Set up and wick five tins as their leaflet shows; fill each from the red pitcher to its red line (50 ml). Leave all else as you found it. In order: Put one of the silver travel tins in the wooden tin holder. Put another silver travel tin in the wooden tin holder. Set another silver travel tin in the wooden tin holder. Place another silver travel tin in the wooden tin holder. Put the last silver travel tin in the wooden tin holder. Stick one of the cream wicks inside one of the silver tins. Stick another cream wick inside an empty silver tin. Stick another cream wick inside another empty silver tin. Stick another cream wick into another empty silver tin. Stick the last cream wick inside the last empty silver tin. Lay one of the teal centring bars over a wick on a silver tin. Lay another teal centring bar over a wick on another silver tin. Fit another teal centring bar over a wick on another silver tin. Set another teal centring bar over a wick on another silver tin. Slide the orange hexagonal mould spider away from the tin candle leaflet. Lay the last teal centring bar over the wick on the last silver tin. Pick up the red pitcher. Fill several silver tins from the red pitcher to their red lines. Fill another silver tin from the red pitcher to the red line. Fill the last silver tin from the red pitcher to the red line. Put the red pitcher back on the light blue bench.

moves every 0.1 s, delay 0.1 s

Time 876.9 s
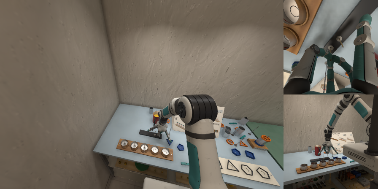C537 R542702370500600500551500586000t500494631i602467638m505506633r495506633l395466636e547561306

R507483465500513500500i499500500m498498497
R508481457500516500500
R509481453500518500500i502499498m497497497l501500500
R509483453500518500500
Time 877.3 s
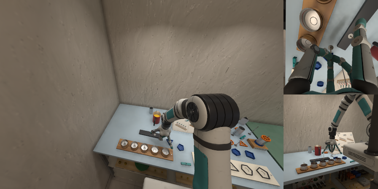C537 R545694354500600501568499574000t500494631i596469643m506506632r495506633l399467639e548552294

R508486455499517500500r503496496l501500501
R507493461499515500500t500503498r503496497l505502503
R506503471500512500500l505502503
R504508483500508500500l502501501
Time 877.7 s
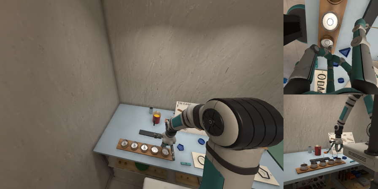C537 R548690338500600501582500557000t500494631i595469643m506506632r495505633l401468641e550544280

R502508493l502501501
R501506498499501500500l503501501
hold
Rl503501501
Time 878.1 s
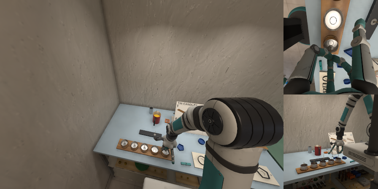C537 R548694334500600500586500550000t500493632i595469643m506506632r495505633l407470643e550544280

Rr502496497l503501502
hold
hold
R500505499500500497500
R500511499500500494500
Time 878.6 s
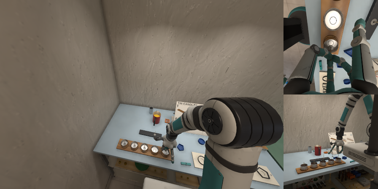C537 R548693334500600500586500550000t500493632i595469643m506506632r494505633l410471645e550544280

R500515499501500495500
R500516499
R501515499
R501512499
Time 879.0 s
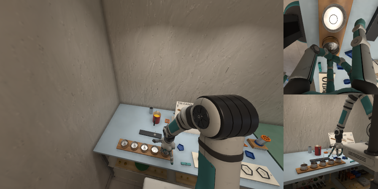C537 R548700334507600500586494550000t500493632i595469643m506506632r494505633l410471646e548547286

R501508499
R500505499
R500504499
R501503499
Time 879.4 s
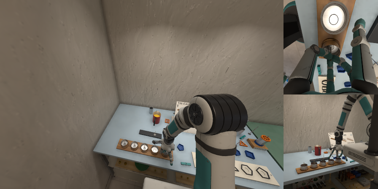C537 R548704334507600501586494550000t500493632i595469643m506506632r494505633l410471646e547549291

R501502499
R501502499t500504497r504496496l499500499
R501501499t500505497m497496497
R501498499m497496496l500500499
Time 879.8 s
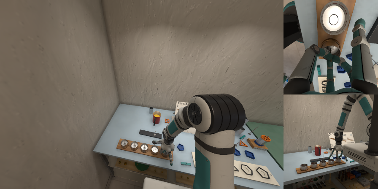C537 R548705334507600501586494550000t500494631i595469643m505506632r494505632l410471645e547550292

R501496499l501500500
R501495499m497497497r504497497
Rt500503498m498498498r503498498
hold
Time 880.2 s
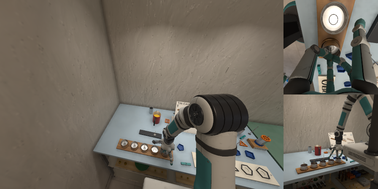C537 R548704334507600501586494550000t500494632i595469643m506506632r494505633l411471645e547549290

hold
Rm497497497r503497497
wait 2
R501501499
R501502499
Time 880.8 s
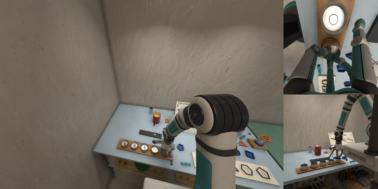C537 R548704334507600501586494550000t500494632i595469643m506506632r494505633l411471645e548549290

hold
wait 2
Rt500502499i502499499m498499499r502499499
Rt500500499i501500500m500499500r500499500
Rt500499500m501500500r500501500
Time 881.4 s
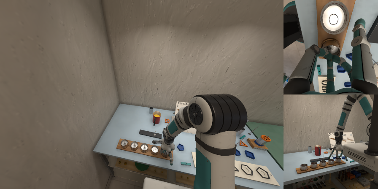C537 R548704334507600501586494550000t500494632i595469643m506506633r494505633l411471645e548549291

Rm501501500
Rt500499499r499501499
Rt500498499i502499499m501502499r499502499l498499499
Rt500494500i505498496m502504499r497505499l494498497
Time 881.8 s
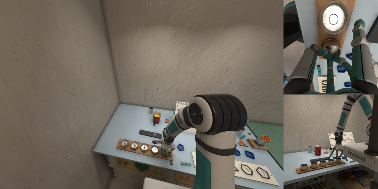C537 R548704334507600501586494550002t500492632i594469644m507507633r493506633l411471645e548549291

Rt500494501i510497493m502505500l488496493
Ri514496490m501503500r499504500l487496492
Ri513496490m500501501l487496491
Rl490497493
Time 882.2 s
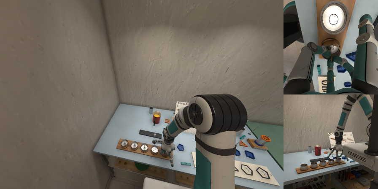C537 R548704334507600501586494550013t500486632i605466636m509511632r491511632l399467638e548549291

Ri505498495l493498494
Ri503499497l494498495
hold
Ri504499496
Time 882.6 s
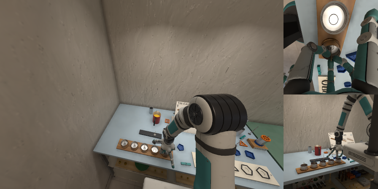C537 R548704334507600501586494550013t500486632i610464632m509511633r491512633l389464631e548549291

R500495498t500498500m501502500r499501500
R500485499
R498477506500499501500l499500500
R492474520500498501500i503499497
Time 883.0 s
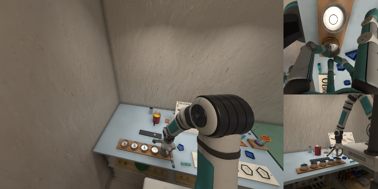C537 R548700334506600501586494551016t500484632i611464631m509513633r491513633l388464629e548548288

R487478533500497502500
R483486541499497502500
R482492545499497502500
R481495546500497502500
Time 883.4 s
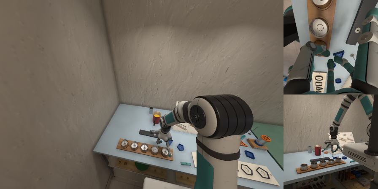C537 R543693347504600500584496554017t500484632i611464631m510513633r491513633l387464629e546547288

R482497544501497502500
R483500541501497502500
R486505534500497502500
R491511523500498502500
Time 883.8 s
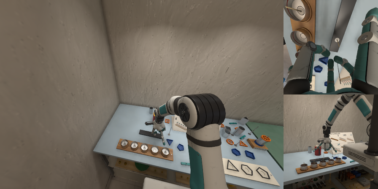C537 R534692369501600500581499558017t500484632i612464630m510513633r491513633l387464629e543554298

R495512512
R499509504
R500505500
R501501499
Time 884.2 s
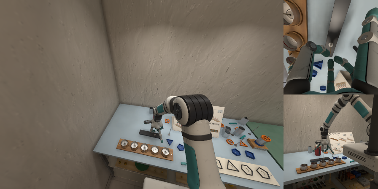C537 R532697374500600499581500559017t500484632i612464630m510513633r491513633l387464629e542560304

hold
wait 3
R501503499
R501508499
R501511499
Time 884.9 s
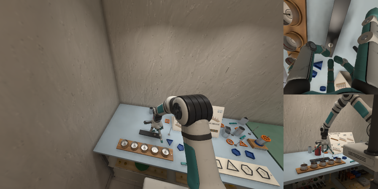C537 R532698374500600500581500559017t500484632i612464630m510513633r491513633l387464629e542560305

R500512499
R500509499
R501506499
R501502499
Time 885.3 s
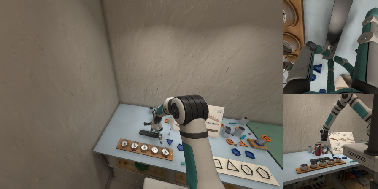C537 R531703374500600500581500559017t500484632i612464630m510513633r491513633l387464629e542563307

hold
hold
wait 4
Rt500503500i501500499m498497500r502497500
Rt500505500m497496500r503496500
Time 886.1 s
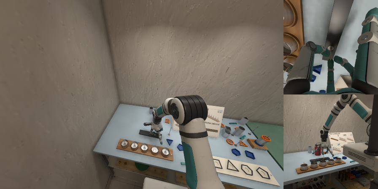C537 R532704374500600500581500559017t500484632i612464630m510513633r491513633l387464629e541564308

Rm497496500r503496500
Rt500505500i502499498m496495499r503496500
Rt500505500m496495499r503496499
Rt500505500m496495500r504495500
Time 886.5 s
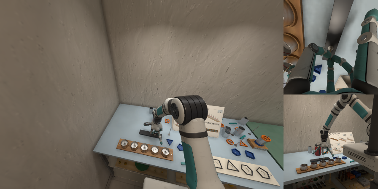C537 R532704374500600500581500559007t500489632i610464632m507509633r493509633l387464629e541564308

Rt500505500m495495501r505495501
Rt500501498m498499497r502499498l501500501
Rt500503496i499500501m497497494r503498495l504501503
Rt500506493i495502504m496495492r504496493l506502505
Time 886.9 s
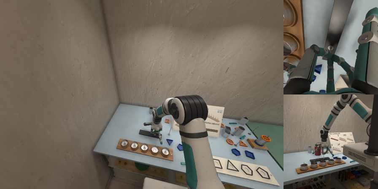C537 R532704374500600500581500559000t500492633i612464630m505506634r495506634l387464629e541563308

Rt500506495i493503506l506502505
R501498499i494502505r504496496l506502505
R501496499i494502505m496496496l506502505
R501495499t500505497i494502504l506502504
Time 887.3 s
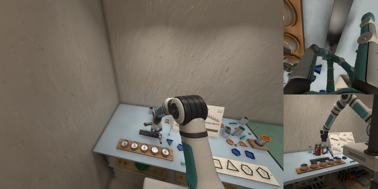C537 R532704374500600500581500559000t500493631i605466636m505505632r495505632l395466636e542563308

R500493495500501500500i494502504l506502504
R499489488500503500500l507502504
R498485477500506500500t500505496i495501503l507502504
R497482466500510500500i495501503l507502504
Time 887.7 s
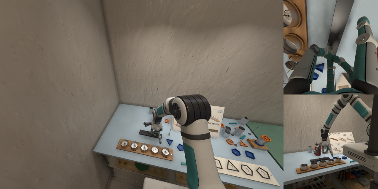C537 R531700370500600500583500556000t500493632i599468640m505505632r495505632l403469641e542561305

R496481459500513500500l506502503
R495481455500515500500
R495483454500515500500
R496487456500514500500
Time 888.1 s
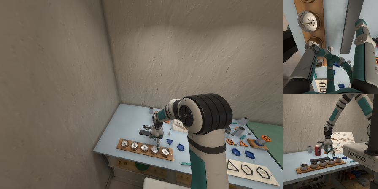C537 R529692353500600501592499538000t500493631i594469643m505505632r495505632l409471644e542551292

R497494463499511501500i499501501l502500501
R498503473499509501500
R499508484499507500500
R499508493i501500499
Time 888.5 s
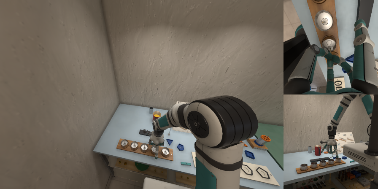C537 R527691340500600500597500524000t500493631i594470644m505505632r495505632l411471645e542545282

R500505498
hold
Ri498500501r503496497
hold
hold
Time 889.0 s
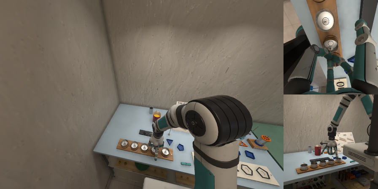C537 R527693338500600500598500521000t500493631i594470643m505505632r495505632l411471645e541546283

hold
R502505499502500499500
R502511498503500498500
R501515498
R501517499
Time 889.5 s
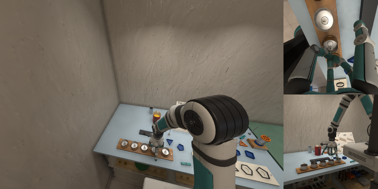C537 R527696338502600502598498521000t500493631i592470644m505505632r495505632l411471645e540547285

R501515499
R501512499
R500508499
R500505499
